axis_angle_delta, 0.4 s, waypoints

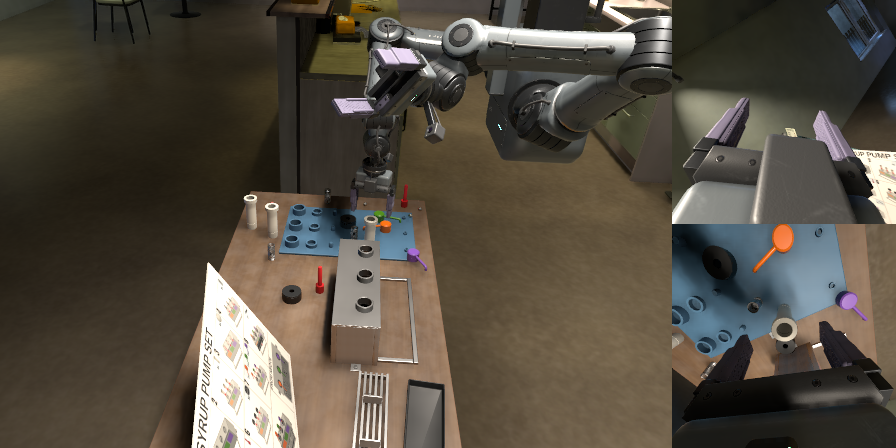R 388 -21 930, 0 0 -100, -97 26 0, 94. L 434 585 1491, 64 74 22, 55 -25 -80, 94. Base. Camera 431 1384 1748, 4 -85 -53, -100 -6 3

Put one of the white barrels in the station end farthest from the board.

right position: 0.0 0.0 -0.9; gripper: 6.0
left position: 0.0 0.0 -0.1
